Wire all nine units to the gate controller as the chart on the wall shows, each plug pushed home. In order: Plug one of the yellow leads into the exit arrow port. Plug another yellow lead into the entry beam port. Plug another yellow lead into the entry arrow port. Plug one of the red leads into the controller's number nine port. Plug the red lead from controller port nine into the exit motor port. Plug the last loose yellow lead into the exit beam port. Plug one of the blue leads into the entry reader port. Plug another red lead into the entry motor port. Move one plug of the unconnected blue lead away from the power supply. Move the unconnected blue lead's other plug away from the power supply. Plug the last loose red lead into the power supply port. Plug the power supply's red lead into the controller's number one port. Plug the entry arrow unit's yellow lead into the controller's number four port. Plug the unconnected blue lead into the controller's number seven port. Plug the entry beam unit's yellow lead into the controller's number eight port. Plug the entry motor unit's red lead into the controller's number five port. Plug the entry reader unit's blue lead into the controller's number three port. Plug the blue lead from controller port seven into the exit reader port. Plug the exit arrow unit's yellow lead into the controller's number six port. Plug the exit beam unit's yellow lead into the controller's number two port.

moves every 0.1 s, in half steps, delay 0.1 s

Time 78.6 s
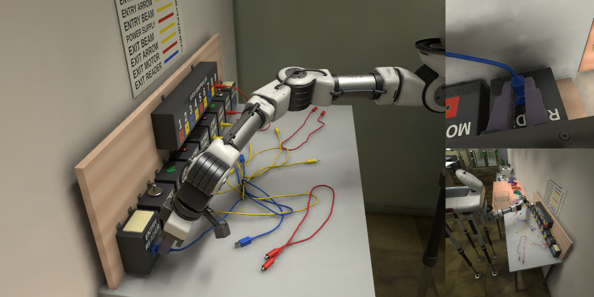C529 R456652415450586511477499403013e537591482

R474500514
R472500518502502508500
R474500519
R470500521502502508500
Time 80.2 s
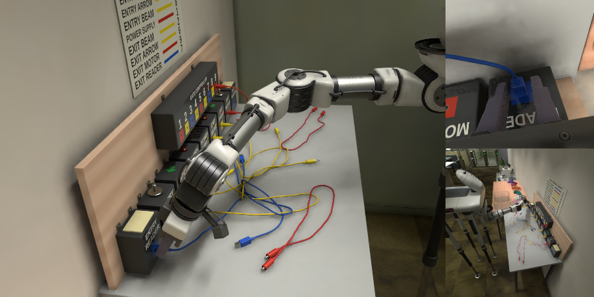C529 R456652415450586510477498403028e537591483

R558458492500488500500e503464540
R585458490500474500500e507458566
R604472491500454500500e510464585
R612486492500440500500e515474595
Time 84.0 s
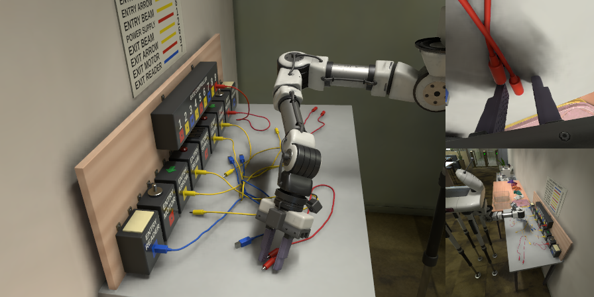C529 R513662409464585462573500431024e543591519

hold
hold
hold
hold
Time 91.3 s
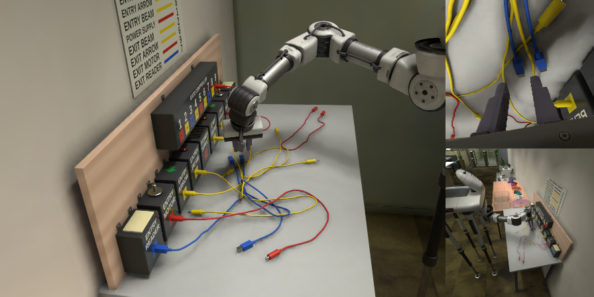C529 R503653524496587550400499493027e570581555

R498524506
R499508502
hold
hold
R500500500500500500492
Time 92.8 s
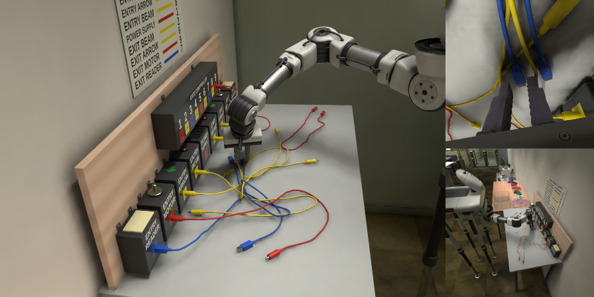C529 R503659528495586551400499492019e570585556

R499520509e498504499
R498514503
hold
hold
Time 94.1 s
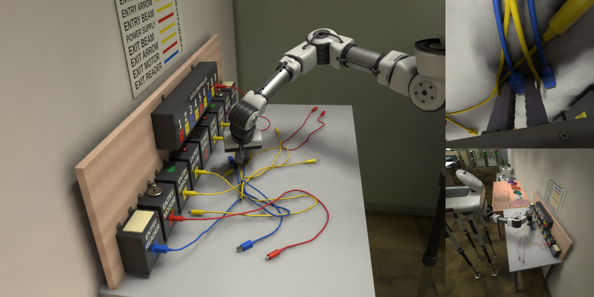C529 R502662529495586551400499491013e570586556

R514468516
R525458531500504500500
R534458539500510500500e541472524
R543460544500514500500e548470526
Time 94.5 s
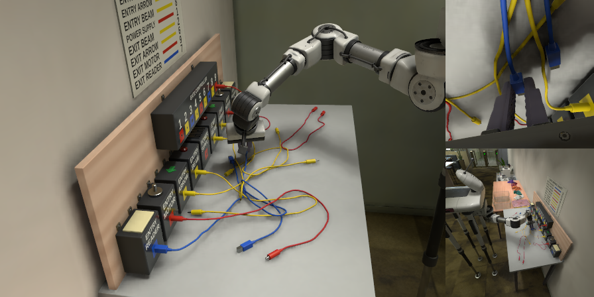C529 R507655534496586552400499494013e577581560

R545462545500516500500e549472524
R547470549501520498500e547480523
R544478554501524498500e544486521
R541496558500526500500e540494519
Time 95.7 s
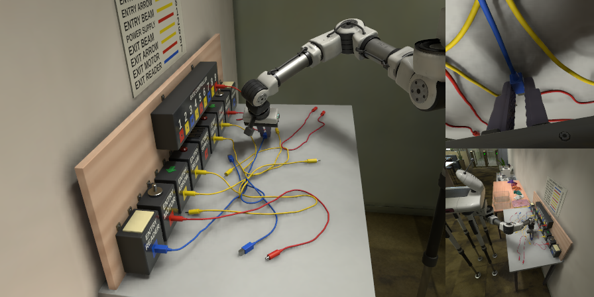C529 R526661566515586549405499531013e596583570

hold
R500500500
hold
hold
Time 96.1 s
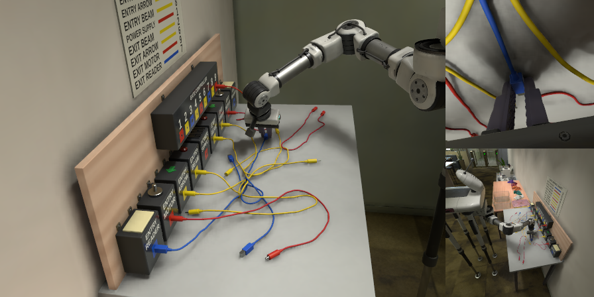C529 R526662566515586549405499530013e596584570

R500500500500500500515
hold
hold
hold
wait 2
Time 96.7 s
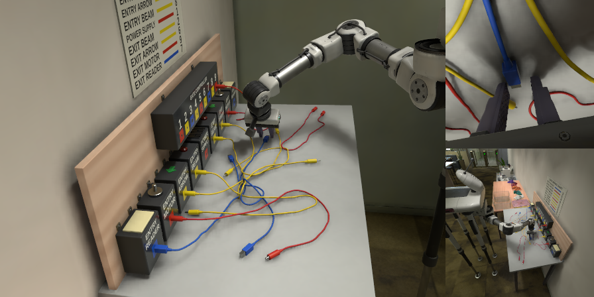C529 R526662566515586549405499530028e596584570

R500498500
R506482499
R511462498
R518436495500498500500
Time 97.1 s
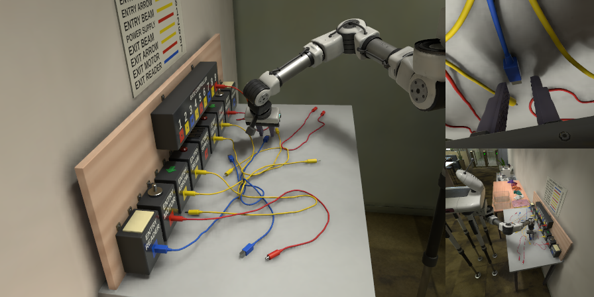C529 R527660566515586549405499530028e597583570

R521418490500494500500e530448498
R518404476500488500500e530438493
R507402459500482500500e522438488
R486422436498478499500e494456484
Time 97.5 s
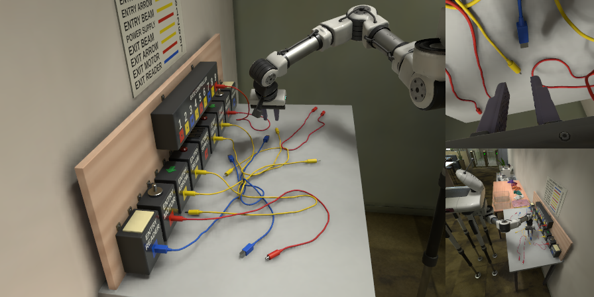C529 R531639561510586551402499522028e604570569

R463446417498474499500e464472479
R444478407498470499500e438490474
R435502406500470500500e426504471
R429524411499470502500e420516470
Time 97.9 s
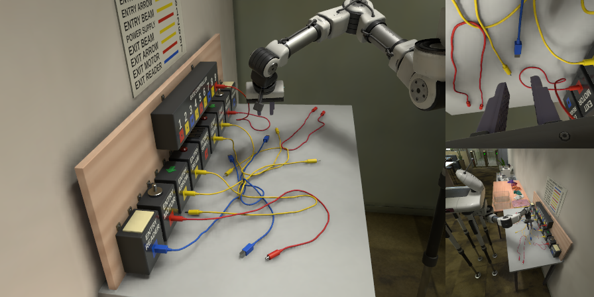C529 R521633542500586551400499502028e593567564

R426538419497472501500e420528470
R426554431498476499500e421536468
R425566442500478500500e425544466
R429570459499482502500e437544469
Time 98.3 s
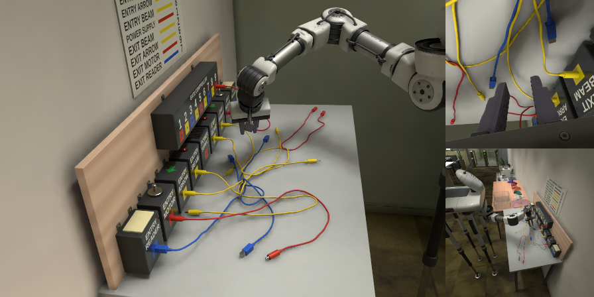C529 R505643527491586550401500484028e576574557

R440566475499486502500e451540473
R457554489
R473538497
R486518500
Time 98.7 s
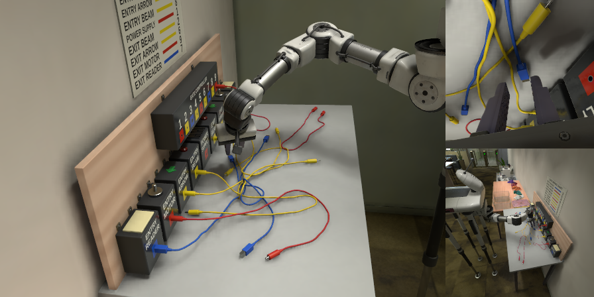C529 R495655524488586549402499478028e568581553

R494506501
R499500502500498500500
R502500501
hold
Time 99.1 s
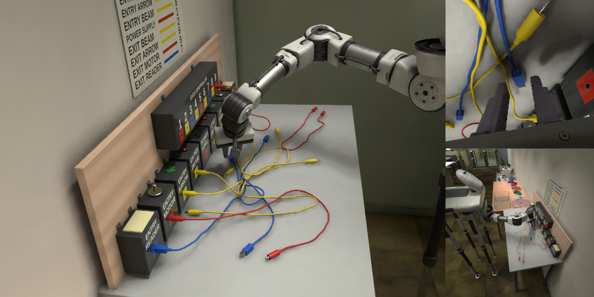C529 R494656524488586549403499477028e568582553

R500500500500500500492
hold
hold
hold
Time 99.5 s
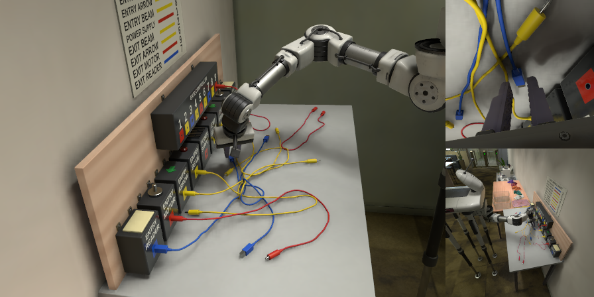C529 R494656524488586549403499477020e568582553

R501500503
R498502511
R496504521502500501500
R493508529503500502500
R493512529504500500500
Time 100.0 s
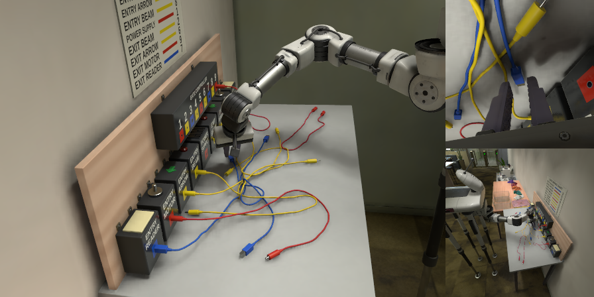C529 R494656527487586549403499477020e569583554

R495518526
R496522521502500501500
R496522514e502508504
R500520504e498502499
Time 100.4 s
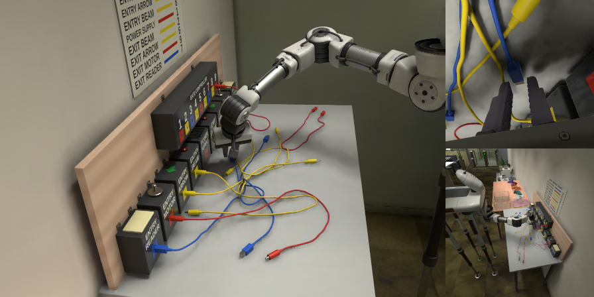C529 R493660532487585551403499477020e569585555

R502512494e497502498
R503504488
R503504485
R503504485
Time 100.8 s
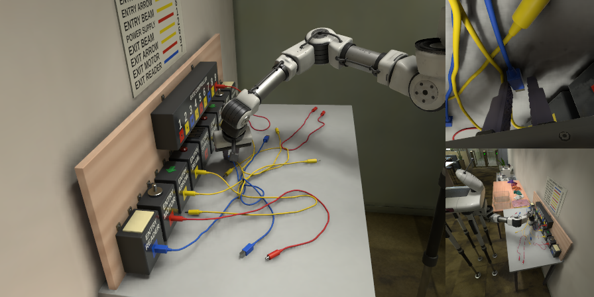C529 R493662531487585551403499477020e568585554

R503502488
hold
hold
R501504498498500499480
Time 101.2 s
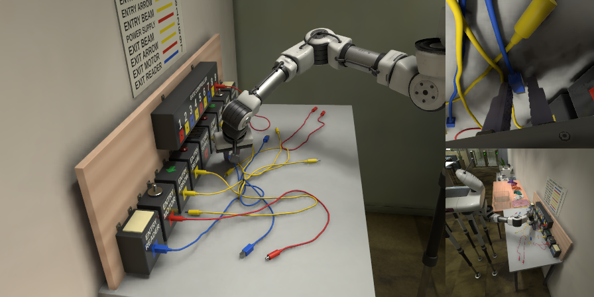C529 R493662530487585551403499477020e568585554

hold
hold
hold
hold
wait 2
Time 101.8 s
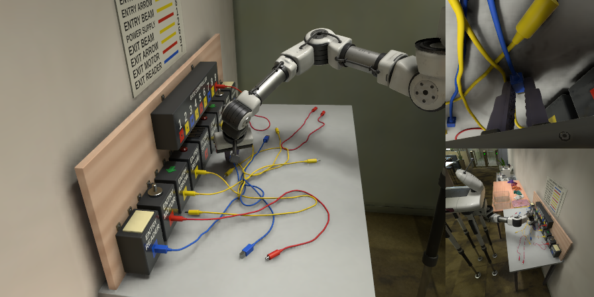C529 R494662530487585551403499477013e568585554

hold
R510486499
R524468504
R536452514499504502500e535464520
R546448525500508500500
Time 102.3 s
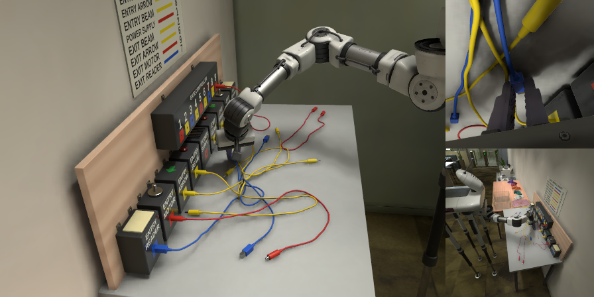C529 R497658530487585551403499477013e572581556

R547448538500514500500
R548454548501518498500
R544468557501522498500e545476522
R540482564501524498500e542484520
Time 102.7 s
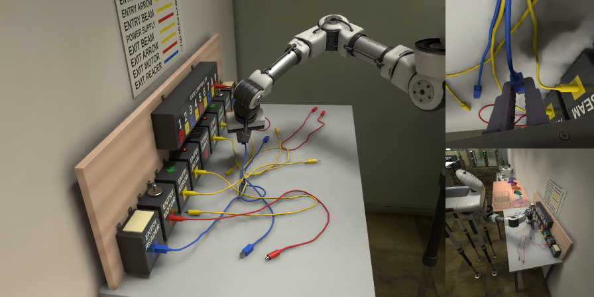C529 R507647539492585552401499487013e582575561

R532502568500526500500e534496517
R525518571500528500500
R519534570501526498500
R520542565501522498500
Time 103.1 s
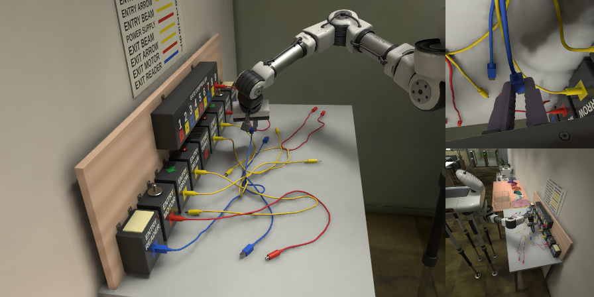C529 R513649553503585552400499507013e588577565

R518548561500518500500
R517548559500514500500e517522514
R517542547
R516530534
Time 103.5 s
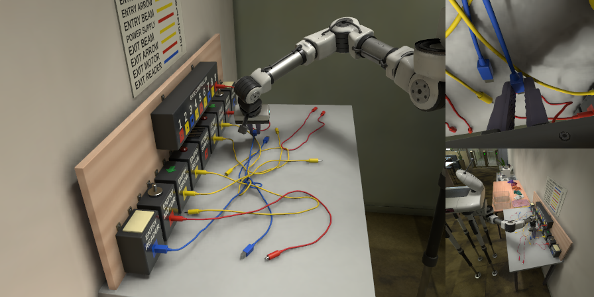C529 R517658566510585552402500519013e591582568

R510516518
R505506508
hold
hold
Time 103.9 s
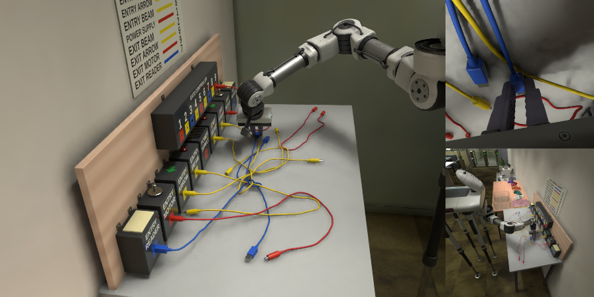C529 R518661569509585552402499518013e593583569

R500502500500500500515
hold
hold
hold
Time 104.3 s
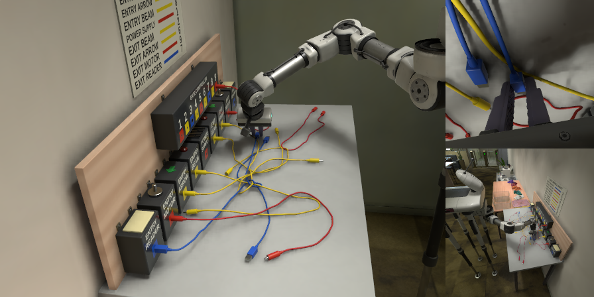C529 R518661569509585552402499519028e593583569

R500500500
hold
R500496500
R506482499
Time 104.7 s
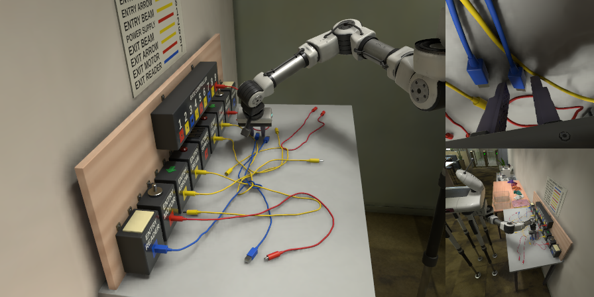C529 R518661569509585552402500518028e593583569

R511464498
R519438496500504500500e522460500
R528416497500506500500e530446498
R540404504500510500500e543442499
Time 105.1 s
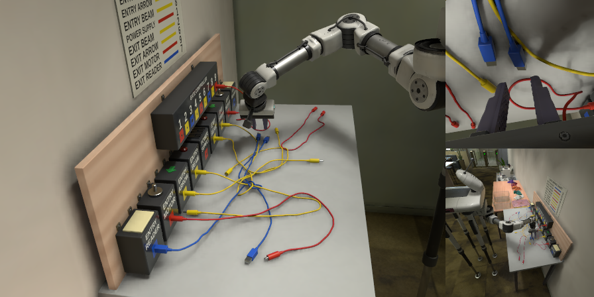C529 R522649568510585552402499520028e597575569

R556408517500514500500e558446502
R570430538500516500500e573456504
R580456556500516500500e581470507
R584486573501518498500e582488510
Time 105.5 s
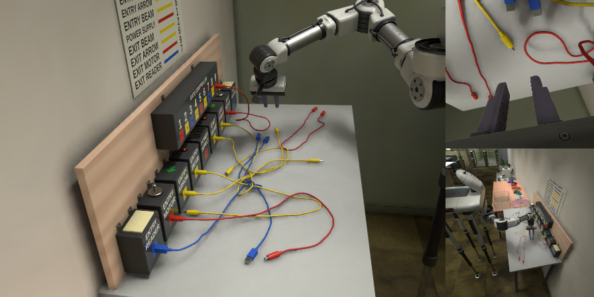C529 R536634575515585551405499530028e612566570

R584508580501520498500e577500509
R583522582500520500500e574506507
R581524581500520500500
R581524581500520500500
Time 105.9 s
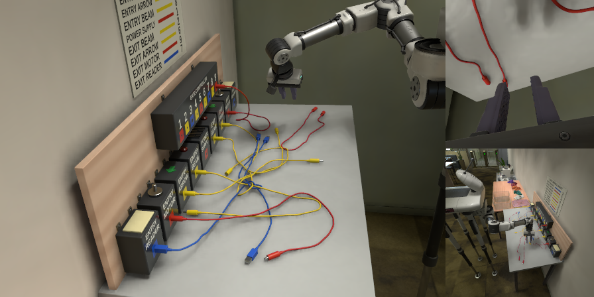C529 R553637592522585548410499543028e628567571

R581526581500518500500e561514501
R578530579500516500500e555512500
R575536575501516498500e548516500
R564550563500512500500
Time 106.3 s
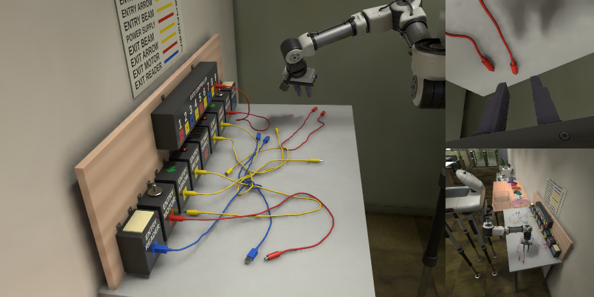C529 R570643609528585545416499554028e640570572

R548560548502510501500
R528554527
R513542513
R502524504
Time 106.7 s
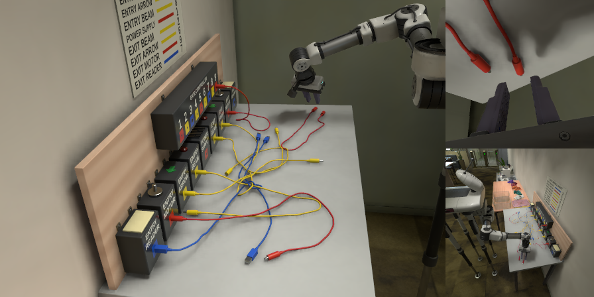C529 R577654616530585544419498558028e643577573

hold
hold
hold
R502514504e497502501
R506528509497500501500e501512503
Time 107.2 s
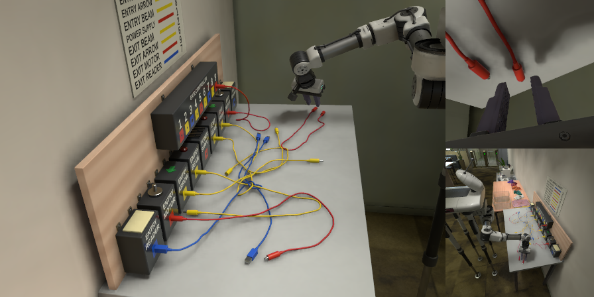C529 R577656616530585544419498558028e643578573

R508532510e502518504
R506526509e501514503
R504516505
hold
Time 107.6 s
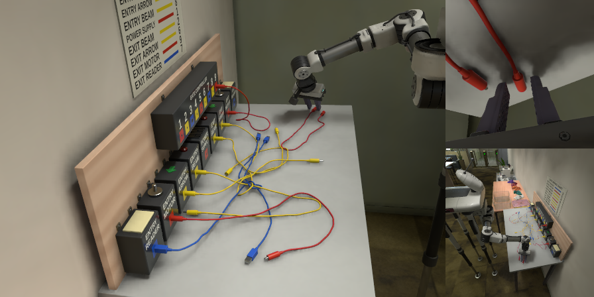C529 R578662618530585543419499558028e643581574

hold
R500500500500500500472
hold
hold
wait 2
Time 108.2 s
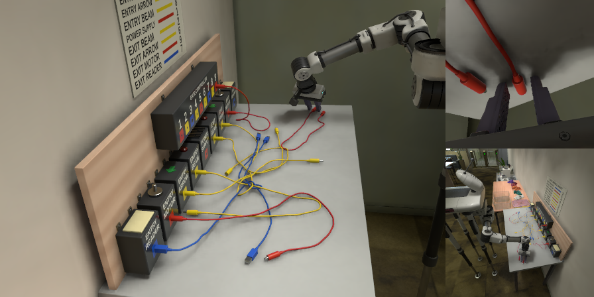C529 R578662618530585543419499558024e643581574

hold
hold
hold
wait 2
R499480497
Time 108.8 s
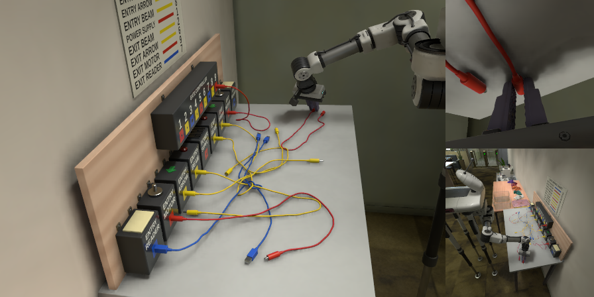C529 R578662618530585543419499558011e643581574

R496456495500498500500
R490428486500490500500
R482412476500480500500e514444483
R463414450500470500500e516462486
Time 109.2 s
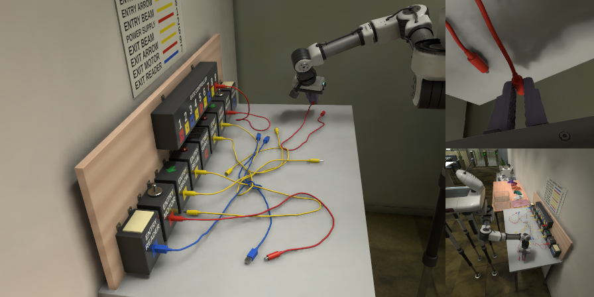C529 R576649615526585545415499552011e646573571

R447432428500462500500e509486494
R437460409498456499500e498494499
R433478402498452499500e486488500
R430486395500448500500e478488500
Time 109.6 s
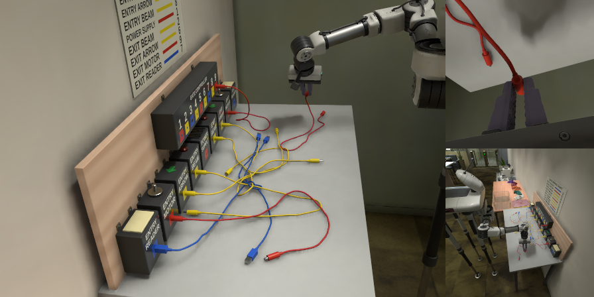C529 R564639598512585551403499524011e645570571

R428488394499444502500e477512506
R428490394497442501500e480530513
R430490395497440501500e469524511
R430490395500438500500e464506508
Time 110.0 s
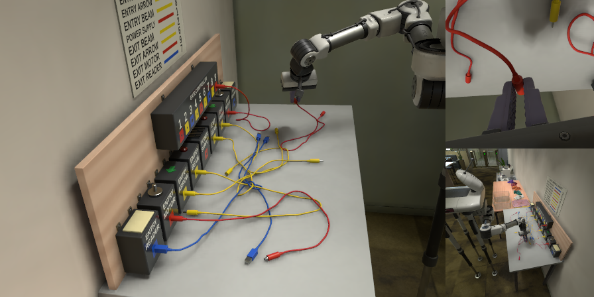C529 R549636575490585551402499482011e640573572

R429490392500438500500e456500505
R427490391497438501500e452502505
R427492391497440501500e447502504
R427494391498440499500e438502503
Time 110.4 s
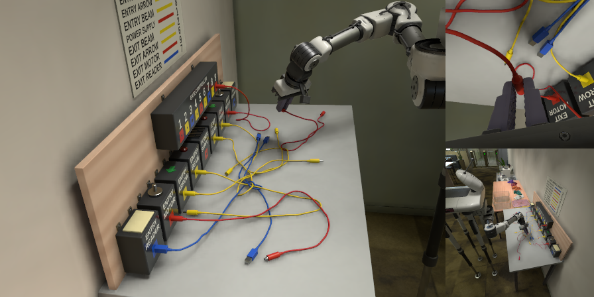C529 R534634553469585542419499441011e630573573

R428498390498442499500e431506500
R426502393498446499500e423508498
R423506398499450502500e416514493
R415518410499454502500e411522490
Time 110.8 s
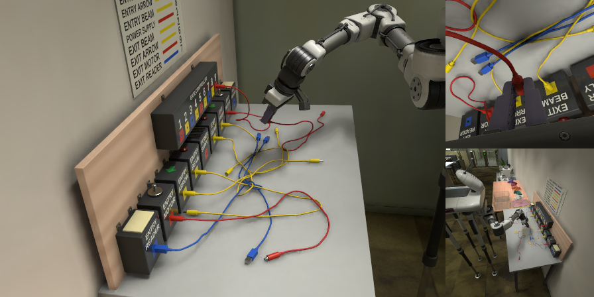C529 R519634530456586527448500415011e613574573

R406532425500458500500e408532488
R398546448500464500500e411536483
R395556471500470500500e421542482
R402558494500480500500e436546485
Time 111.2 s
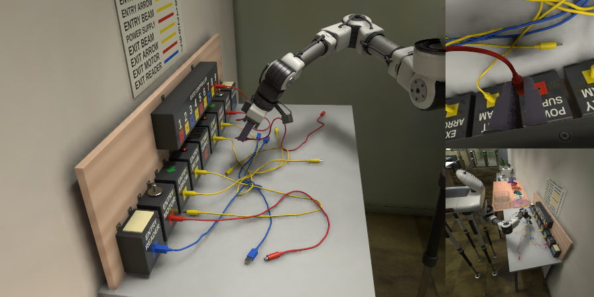C529 R498643518450586514473500404011e595582569

R411554509499488502500e448544485
R434542514e461532487
R455528514e473516487
R477512509e487510494
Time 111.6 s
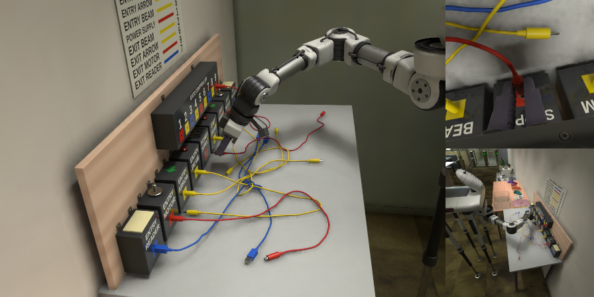C529 R484651519449586510478499402011e587588567

hold
hold
R502502501
hold
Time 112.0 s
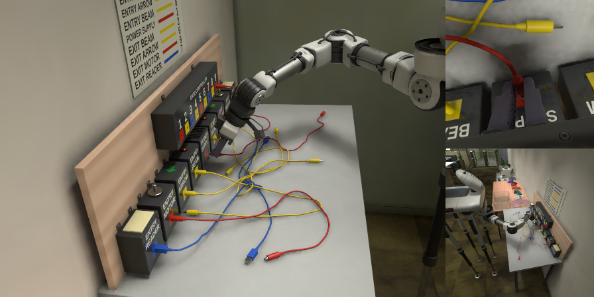C529 R482652520449585511478499402011e585589566

hold
R499500502501500498500
R495500504
R491500503
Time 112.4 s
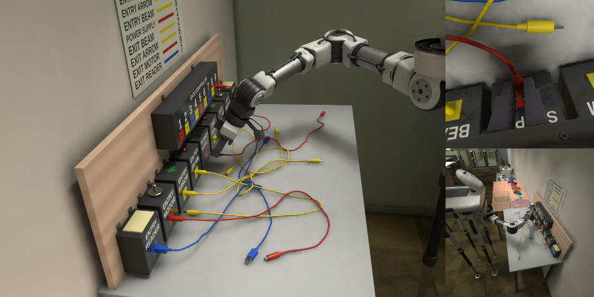C529 R482652520450586511478500402011e584589566

R491500503
R489500502
R489500502
R491500503
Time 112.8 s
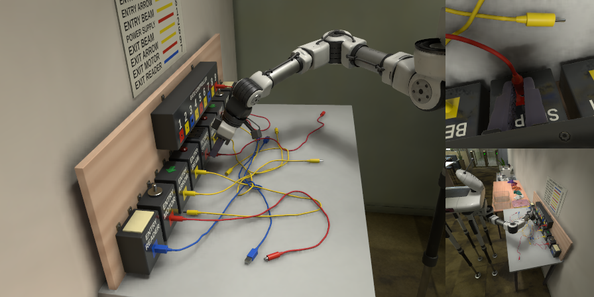C529 R480652521450586511478500402011e583589565

R488498504
R485498505501500503500
R482500505501500506500
R481500507
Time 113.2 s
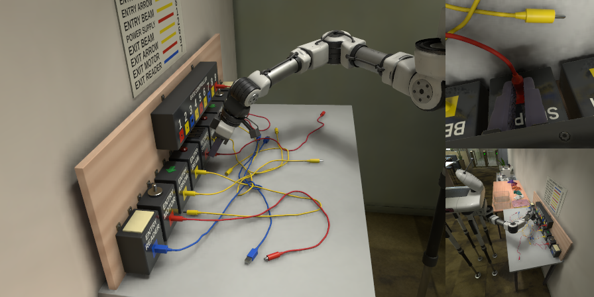C529 R479652521451586511478500402011e583589565

R478500508501500506500
R475500510503500507500
R472500510
R472500510502500508500
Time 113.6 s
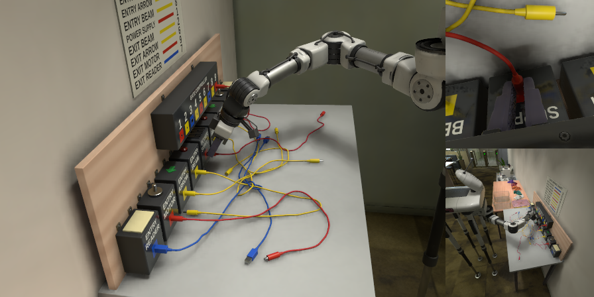C529 R478652521450586511478500402012e582590564

hold
hold
R491500503502500504500e500496500
R501500498500500500516e501488498
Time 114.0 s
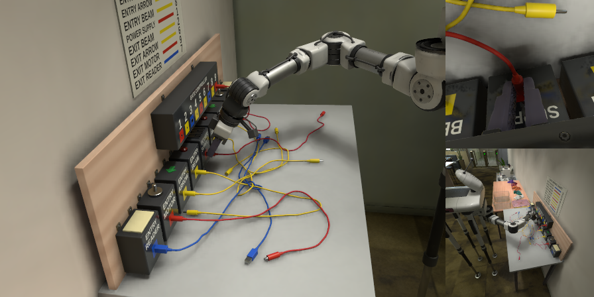C529 R478652522450586511478500402011e582590564

R504500498e501490498
R504500498500500500500
hold
hold
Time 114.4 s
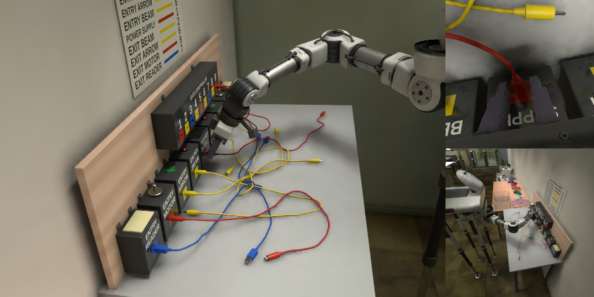C529 R479652521451586511478500402027e582588564

hold
R502498501
R513486499
R527470496500502500500
R548448495500506500500
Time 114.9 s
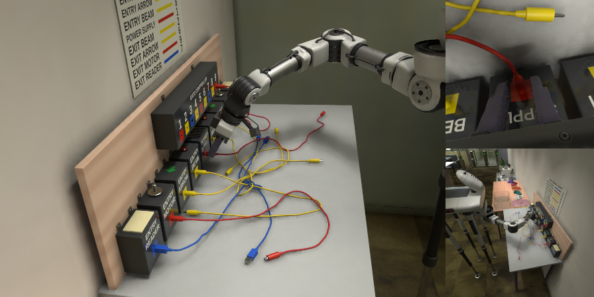C529 R481649521451586511478500402027e584587565

R567432503500512500500
R585430516500520500500
R594436535500528500500e575448520
R600448552500534500500e585452519
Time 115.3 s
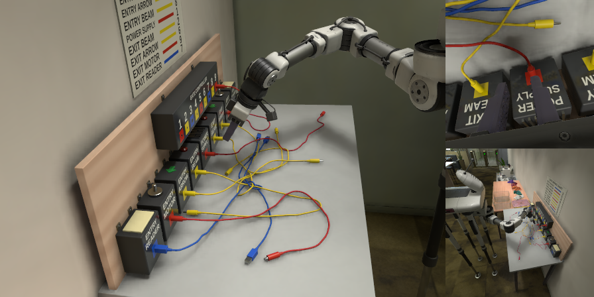C529 R498635524452586518465500406027e597578569

R600462567500540500500e589464517
R598482577498546499500e588478514
R594494587499552497500e583484511
R593504591501558498500e578488508
